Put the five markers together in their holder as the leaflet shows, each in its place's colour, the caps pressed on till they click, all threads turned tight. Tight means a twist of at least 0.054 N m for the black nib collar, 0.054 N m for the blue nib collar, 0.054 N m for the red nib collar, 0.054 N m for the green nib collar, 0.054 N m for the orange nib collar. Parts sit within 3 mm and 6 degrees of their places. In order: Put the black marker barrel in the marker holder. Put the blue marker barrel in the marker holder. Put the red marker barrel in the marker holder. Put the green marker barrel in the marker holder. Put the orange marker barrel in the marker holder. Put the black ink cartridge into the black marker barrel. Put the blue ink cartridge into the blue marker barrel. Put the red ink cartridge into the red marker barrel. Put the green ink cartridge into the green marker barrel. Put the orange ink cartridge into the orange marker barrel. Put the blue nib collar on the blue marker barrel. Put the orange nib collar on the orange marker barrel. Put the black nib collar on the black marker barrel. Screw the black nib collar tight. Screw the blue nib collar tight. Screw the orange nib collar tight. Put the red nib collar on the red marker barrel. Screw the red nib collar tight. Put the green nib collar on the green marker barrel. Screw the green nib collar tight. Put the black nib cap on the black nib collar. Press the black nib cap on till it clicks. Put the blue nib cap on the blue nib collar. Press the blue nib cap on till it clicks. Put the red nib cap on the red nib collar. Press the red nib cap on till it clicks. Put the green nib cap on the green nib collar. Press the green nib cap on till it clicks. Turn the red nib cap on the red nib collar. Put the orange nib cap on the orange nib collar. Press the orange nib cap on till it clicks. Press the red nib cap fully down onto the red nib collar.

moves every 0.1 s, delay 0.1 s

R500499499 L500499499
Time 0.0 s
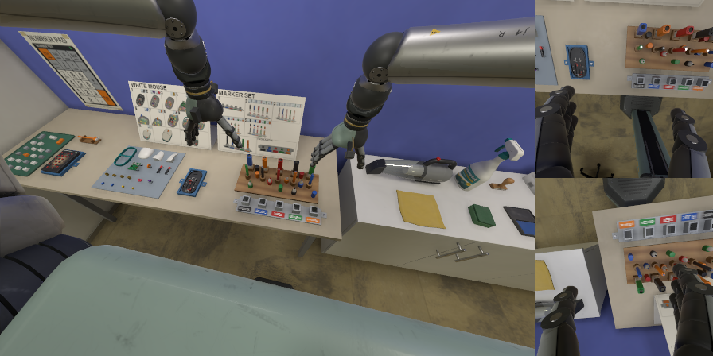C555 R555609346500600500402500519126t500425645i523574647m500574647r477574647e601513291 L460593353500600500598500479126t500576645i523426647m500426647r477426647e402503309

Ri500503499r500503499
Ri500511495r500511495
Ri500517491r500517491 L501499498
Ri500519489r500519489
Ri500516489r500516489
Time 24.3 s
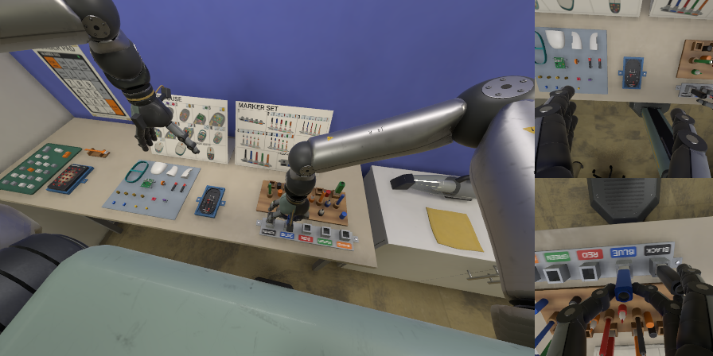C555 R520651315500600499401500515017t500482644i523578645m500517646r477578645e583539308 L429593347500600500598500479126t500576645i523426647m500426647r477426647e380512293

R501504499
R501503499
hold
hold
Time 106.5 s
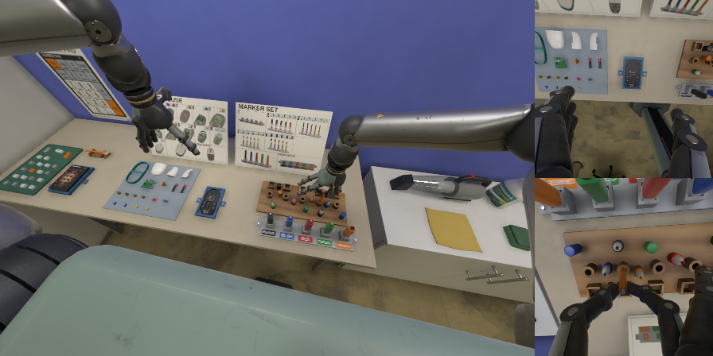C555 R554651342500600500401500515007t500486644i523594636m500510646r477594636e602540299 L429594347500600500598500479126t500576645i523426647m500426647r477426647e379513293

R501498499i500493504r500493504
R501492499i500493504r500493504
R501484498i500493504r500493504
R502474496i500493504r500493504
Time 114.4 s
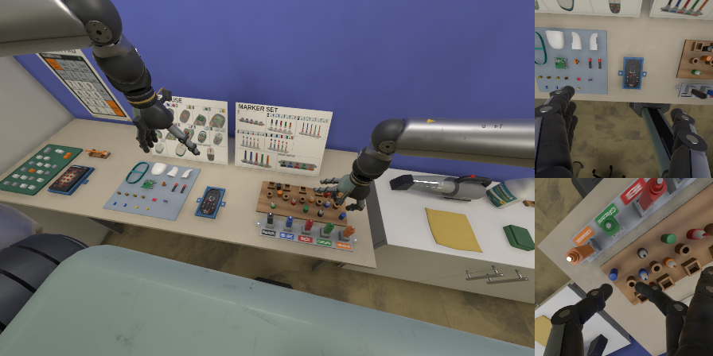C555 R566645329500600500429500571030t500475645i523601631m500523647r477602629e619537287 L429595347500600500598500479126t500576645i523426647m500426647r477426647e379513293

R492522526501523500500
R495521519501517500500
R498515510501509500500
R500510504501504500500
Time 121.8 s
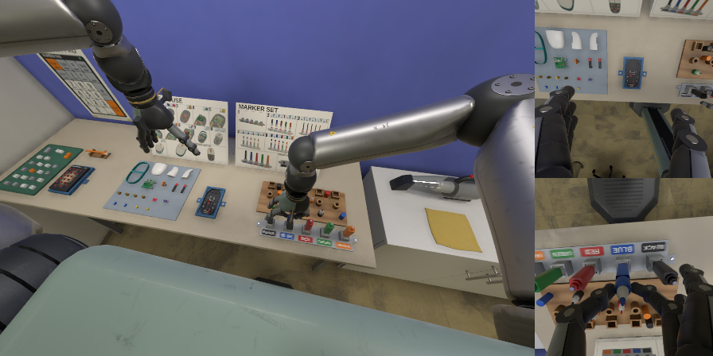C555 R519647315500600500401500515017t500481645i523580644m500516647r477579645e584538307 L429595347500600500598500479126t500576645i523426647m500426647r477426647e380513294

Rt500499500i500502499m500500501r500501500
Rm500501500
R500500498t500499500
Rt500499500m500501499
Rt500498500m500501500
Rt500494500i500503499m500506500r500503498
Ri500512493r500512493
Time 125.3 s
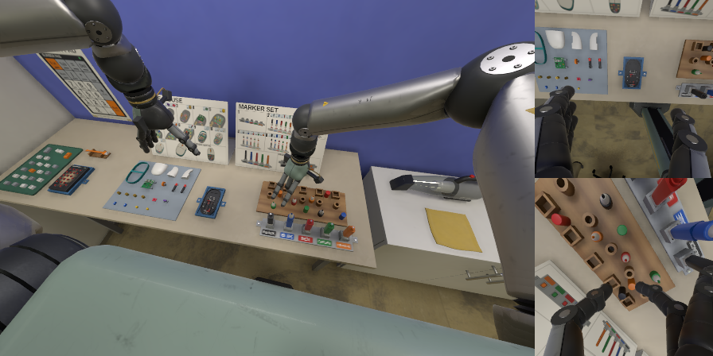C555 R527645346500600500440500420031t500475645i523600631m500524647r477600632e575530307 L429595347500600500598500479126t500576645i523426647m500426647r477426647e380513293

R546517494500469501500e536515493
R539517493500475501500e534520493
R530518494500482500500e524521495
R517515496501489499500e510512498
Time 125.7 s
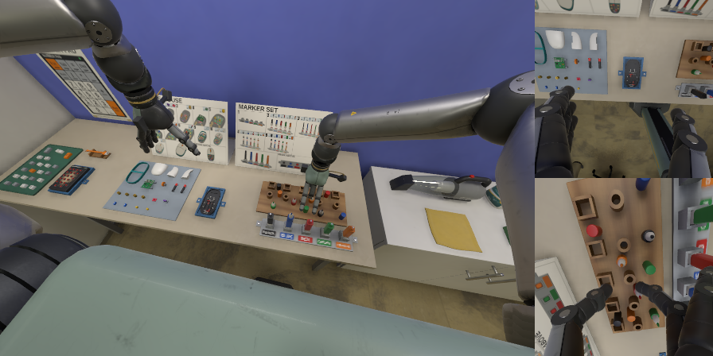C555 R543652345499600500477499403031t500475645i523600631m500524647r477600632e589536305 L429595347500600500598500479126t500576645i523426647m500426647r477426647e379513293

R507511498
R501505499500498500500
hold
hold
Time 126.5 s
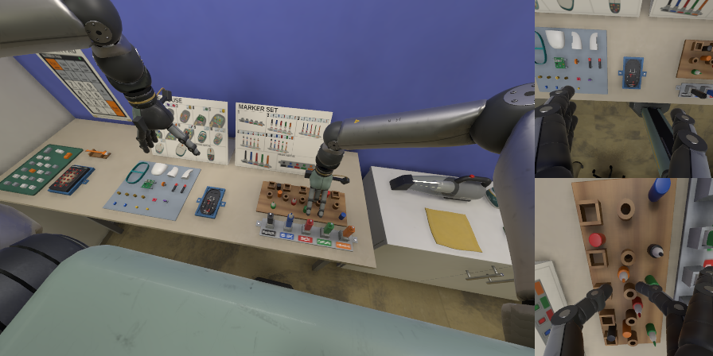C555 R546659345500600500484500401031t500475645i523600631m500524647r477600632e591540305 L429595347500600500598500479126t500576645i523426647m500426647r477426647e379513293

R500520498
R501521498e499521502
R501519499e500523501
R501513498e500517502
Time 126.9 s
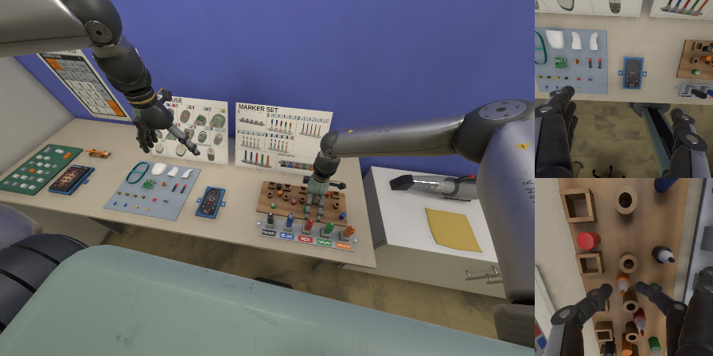C555 R546668345500600500484500401031t500475645i523600631m500524647r477600632e591549305 L429595347500600500598500479126t500576645i523426647m500426647r477426647e379513293

R501508499
hold
hold
Rt500502500i500502498m500497500r500503497
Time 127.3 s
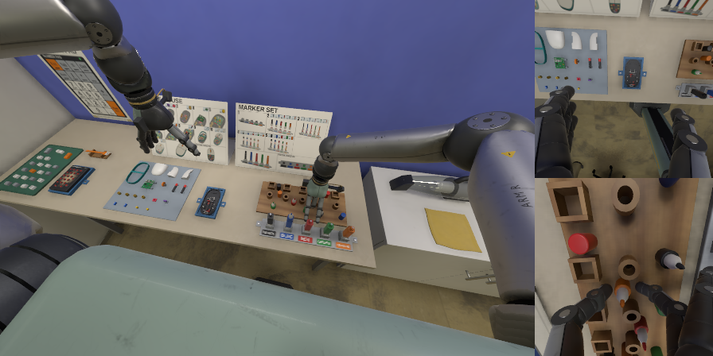C555 R546670345500600500484500401031t500475645i523600631m500524647r477600632e591551305 L429595347500600500598500479126t500576645i523426647m500426647r477426647e379513293

Rt500505500m500494500
Rt500505500m500494500
Rt500505500m500494500r500503497
Rt500505500i500503497m500494500
Rt500502499m500496498
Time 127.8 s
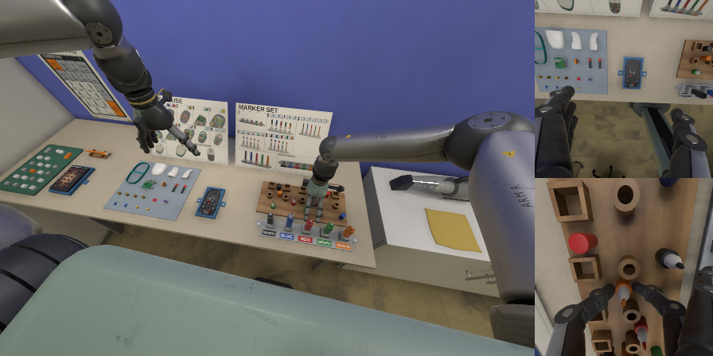C555 R546670345500600500484500401021t500480645i523599632m500518647r477599632e591551305 L429595347500600500598500479126t500576645i523426647m500426647r477426647e379513293

Rt500505498i500502498m500490496r500502498
Rt500509496i500498501m500485493r500499501
Rt500511496i500495504m500483493r500496503
Ri500495504r500494504
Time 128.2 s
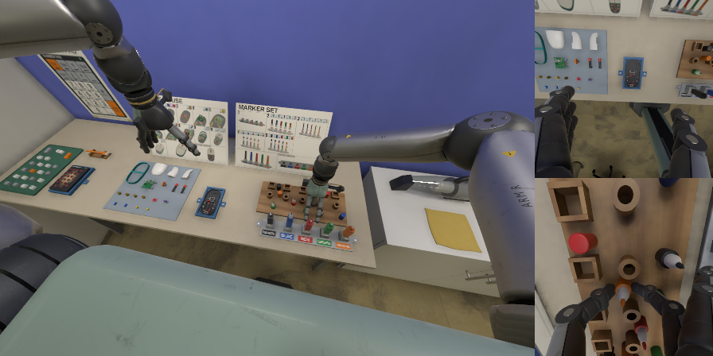C555 R546670345500600500484500401018t500481645i523596635m500516646r477597634e591551305 L429595347500600500598500479126t500576645i523426647m500426647r477426647e379513293

Ri500496503r500494504
Rt500509497i500497502m500487495r500493504
Rt500506498m500491497r500493504
Rt500504499m500493498r500493504
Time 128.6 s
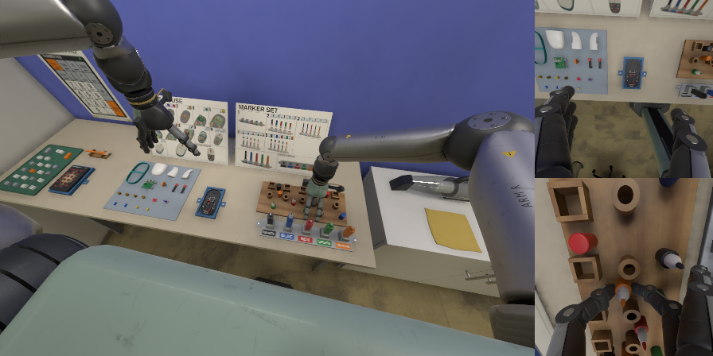C555 R546670345500600500484500401018t500481645i523590639m500516646r477589639e591551305 L429595347500600500598500479126t500576645i523426647m500426647r477426647e379513293

R501492499r500494503
R501483499r500497502
R501473498500501500500
R502465495500503500500
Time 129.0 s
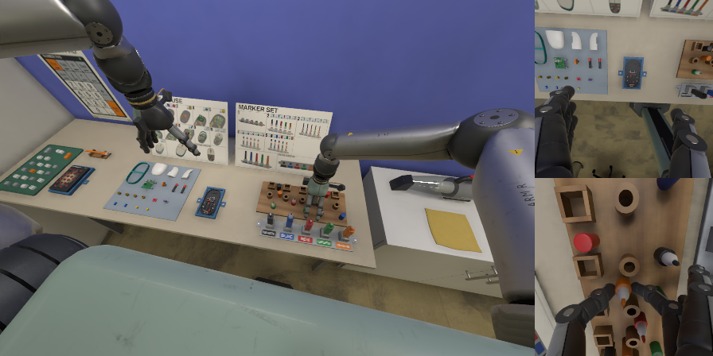C555 R546666345500600500484500401019t500480645i523589640m500517647r477583642e593547305 L429595347500600500598500479126t500576645i523426647m500426647r477426647e379513293

R505457490500510500500
R510456484500517500500t500506498i500501499m500492497r500500499
R515468478500524500500m500491497r500499500e523482485
R518482473500530500500t500507498i500498501m500489496r500498501
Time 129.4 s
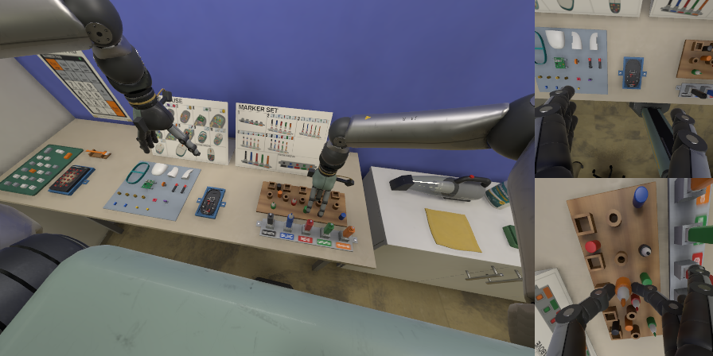C555 R549650341500600501471500404019t500480645i523589640m500517647r477583643e599539301 L429595347500600500598500479126t500576645i523426647m500426647r477426647e379513293

R520490470499532500500t500508497i500495503m500487495r500497502
R519492471500532500500t500509497i500494503m500486495r500497502
R519493471500532500500t500510496i500495503m500485494r500497501
R519493471500533500500i500496502m500484493
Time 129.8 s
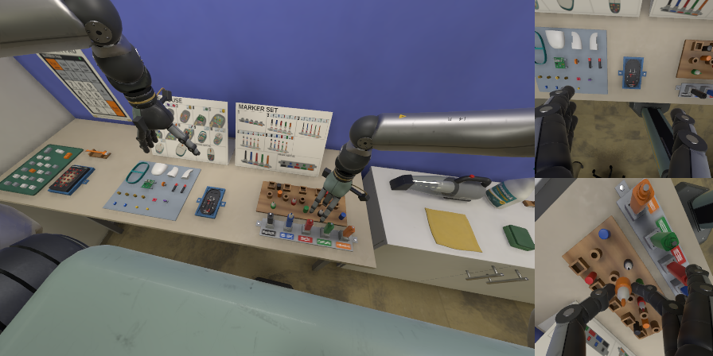C555 R556644330500600501431501428018t500481645i523586642m500516647r477580644e611537293 L429595347500600500598500479126t500576645i523426647m500426647r477426647e379513293

R519492471500533500500i500496502m500484494e523499479
R519492470499533500500r500499500e520498479
R519492470499533500500i500497501e521500477
R519494471500532500500e520502476
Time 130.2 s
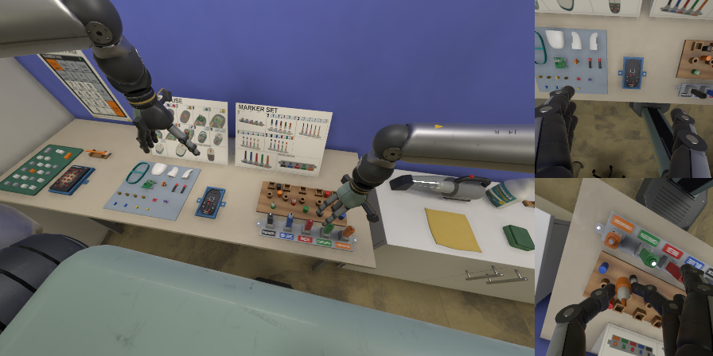C555 R566640316500600500403500475017t500481644i523581644m500516646r477578645e624537281 L429595347500600500598500479126t500576645i523426647m500426647r477426647e379513294

R516497476500527500500i500497501
R512501481500521500500
R508504487500514500500
R504507493500507500500t500507498m500489496
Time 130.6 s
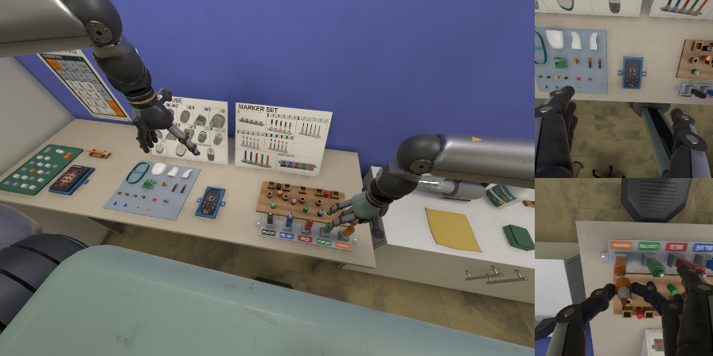C555 R571639308500600501400500509017t500481644i523578645m500516646r477577645e630538274 L429595347500600500598500479126t500576645i523426647m500426647r477426647e379513294

R501505497499502500500t500504499i500501500m500493498r500501500
Ri500503499r500504499
R500499498500500500500i500504498r500505498
Ri500504498r500504498
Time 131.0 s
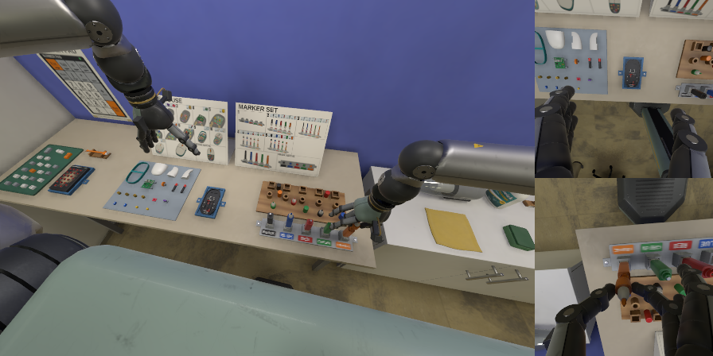C555 R572641306500600500401500515018t500481645i523579645m500517647r477579644e631539273 L429595347500600500598500479126t500576645i523426647m500426647r477426647e379513294

hold
R500500500
R500501501
R500503501i500502499r500501499
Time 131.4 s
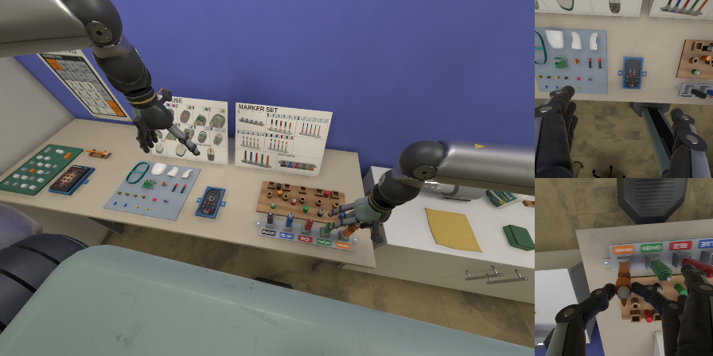C555 R572641306500600500401500516018t500481645i523582643m500517647r477583643e631539273 L429595347500600500598500479126t500576645i523426647m500426647r477426647e379513294

R500504500
R500505499
R500505499
R500505499
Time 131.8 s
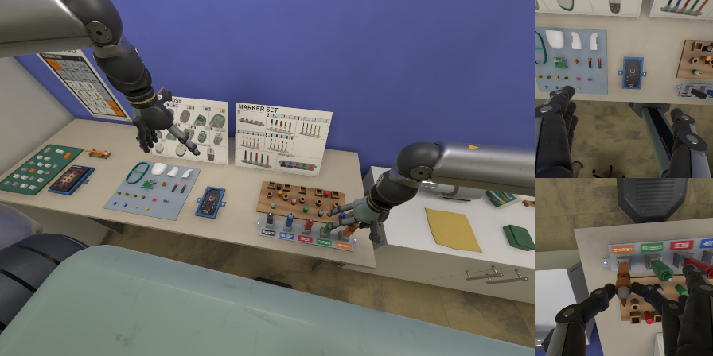C555 R572643307500600500401500516018t500481645i523584642m500517647r477584642e630541274 L429595347500600500598500479126t500576645i523426647m500426647r477426647e379513294

R500505499
R500505499
R501505499
R501504499
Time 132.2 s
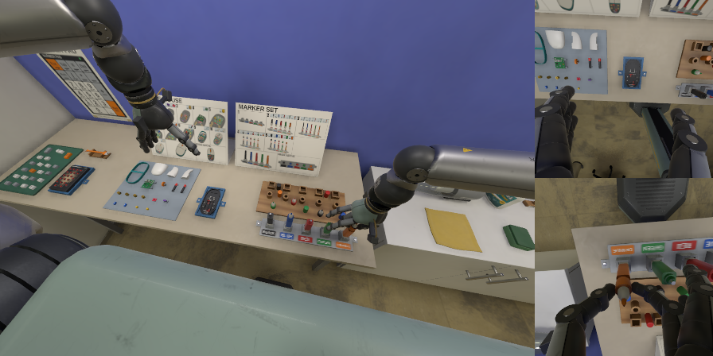C555 R572646307500600500401500516018t500481645i523584642m500517647r477584642e630542274 L429595347500600500598500479126t500576645i523426647m500426647r477426647e379513294

hold
R500499499t500506498i500499500m500490496r500499501
Ri500497501r500497502
Ri500496502r500496502
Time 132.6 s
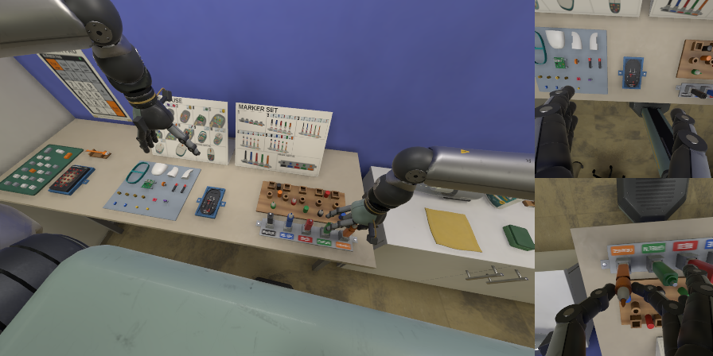C555 R572647307500600500401500516018t500481645i523584642m500516647r477584642e630543274 L429595347500600500598500479126t500576645i523426647m500426647r477426647e379513294

Ri500496502r500496502
Rr500497502
hold
Rt500504499m500494498
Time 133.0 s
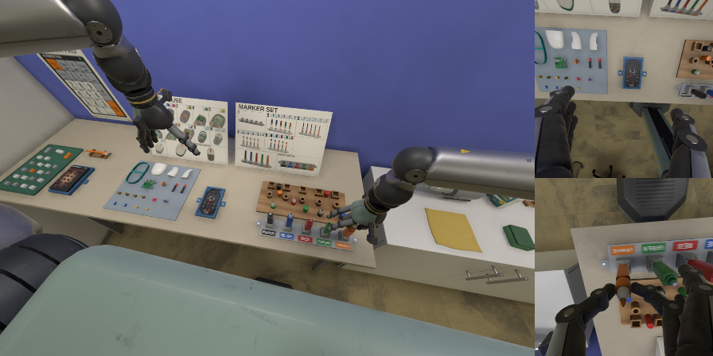C555 R572646307500600500401500516018t500481645i523579644m500516646r477579644e630542274 L429595347500600500598500479126t500576645i523426647m500426647r477426647e379513294

Rt500501500i500501500m500498500r500500499
Rt500499500m500501500r500501499
hold
Rt500499500
Rt500499500m500501500
Rt500496500m500504500
Rt500495500m500505500
Rt500496500i500505497r500506497
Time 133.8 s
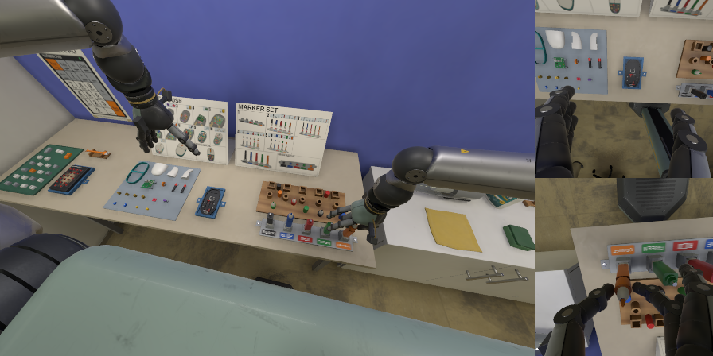C555 R572647307500600500401500516025t500477645i523580644m500520647r477580644e630542274 L429595347500600500598500479126t500576645i523426647m500426647r477426647e379513294

Rt500499500i500513493r500514492
R500497499i500514492r500516490
R500491499i500512492r500515490
R500483499i500506495r500510493
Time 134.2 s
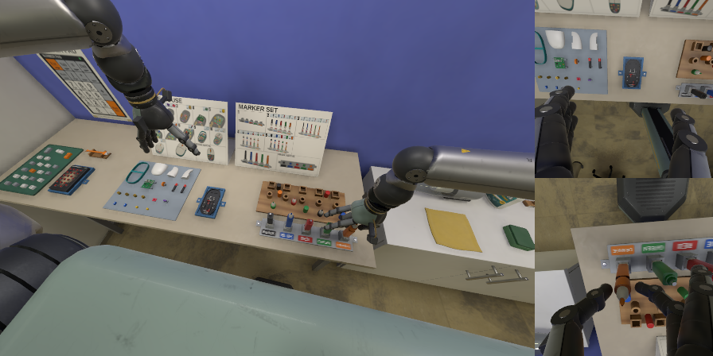C555 R572646307500600500401500516030t500475645i523593637m500523647r477593636e630542274 L429595347500600500598500479126t500576645i523426647m500426647r477426647e379513294

R500474498i500504496r500506495
R500470498i500504496
R500473499i500505496r500502498e499479496
R500481499e496478499
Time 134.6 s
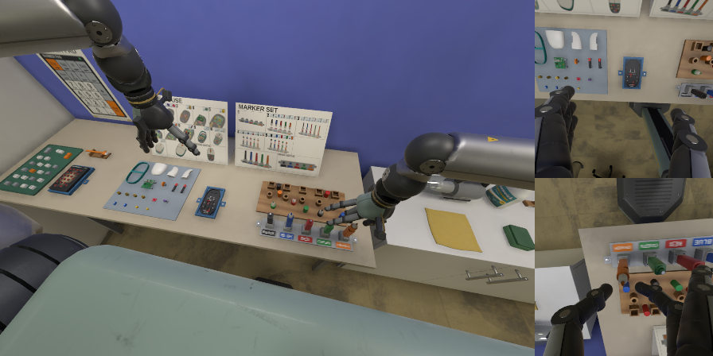C555 R572635307500600500401500515030t500475645i523595636m500523647r477601630e631537272 L429595347500600500598500479126t500576645i523426647m500426647r477426647e379513294

R500490499i500504497e497486500
Ri500504496
Ri500504496
hold
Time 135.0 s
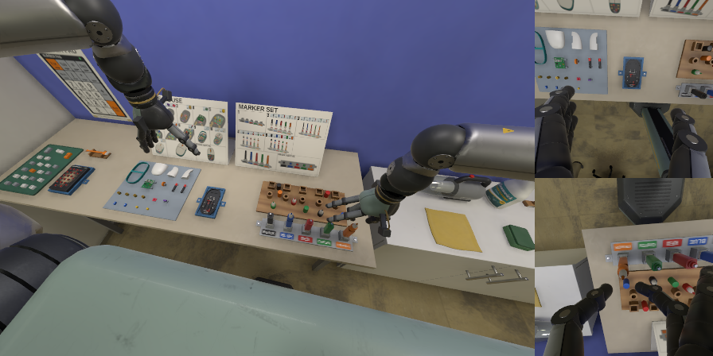C555 R572631307500600500401500516030t500475645i523600632m500523647r477603629e630531271 L429595347500600500598500479126t500576645i523426647m500426647r477426647e379513294

Rt500499500i500502498m500501500
Rt500490503i500496504m500510503r500495505
Rt500472505i500486511m500523504r500485511
Rt500460503i500478515m500540502r500478515
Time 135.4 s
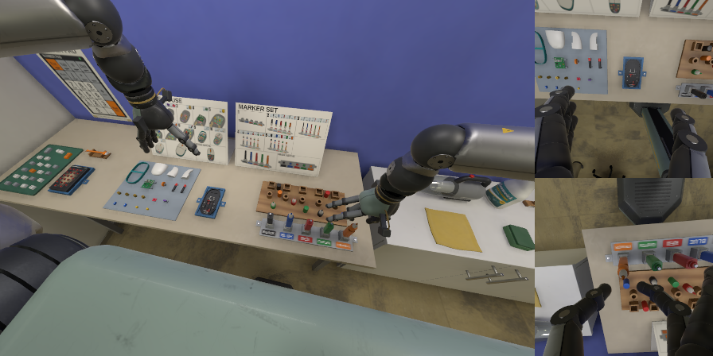C555 R572632307500600500401500516040t500471647i523600631m500529649r477600631e630531271 L429595347500600500598500479126t500576645i523426647m500426647r477426647e379513294

Rt500458497i500477513m500539497r500480512
Rt500472495m500525496r500484508
Ri500492503m500514496
Rt500493497
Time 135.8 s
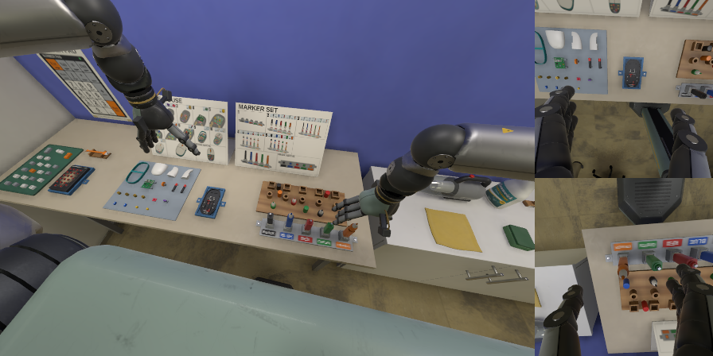C555 R572632307500600500401500516122t500429647i523576646m500569648r477577646e630531271 L429595347500600500598500479126t500576645i523426647m500426647r477426647e379513294

hold
R500499499t500500499i500497500m500498500r500497500
R500496499t500504499i500494500m500494500r500494500
R499494500500499500500t500508500i500491500m500491500r500491500
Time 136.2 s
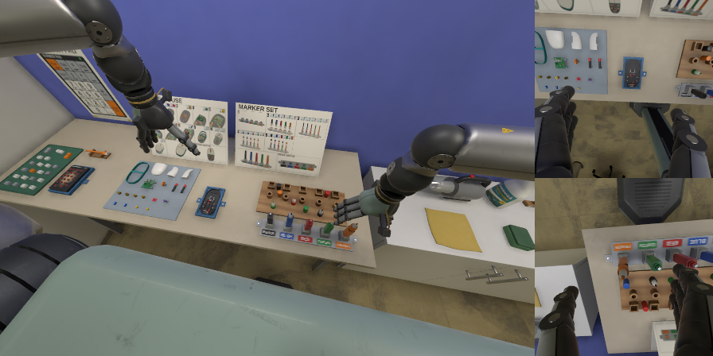C555 R572631307500600500401500516126t500427645i523572647m500572647r477572647e630531271 L429595347500600500598500479126t500576645i523426647m500426647r477426647e379513294

R499493500t500510500i500490500m500490500r500490500
R499494500500498500500t500510500i500490500m500490500r500490500
R498496501500497500500t500508500i500490500m500489500r500490500
R497498504500495500500t500506500i500489500m500489500r500490500
